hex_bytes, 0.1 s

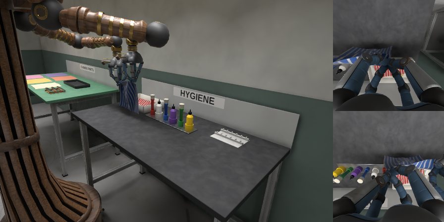R -212 250 1330, 0 100 0, 2 0 100, 0, tips 0 0 179, 16 4 174, 3 10 169, -8 9 183. L -342 297 1465, 0 100 0, -100 0 2, 0, tips 0 4 175, 12 -1 170, 0 -14 171, -14 -4 176. Base. Camera 529, 1 33 94, 100 -2 0

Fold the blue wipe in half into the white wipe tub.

857898803800800800FFF80080080080080080080080080080080080076085B7FF800800800FFF800800800800800800800800800800800800800800800
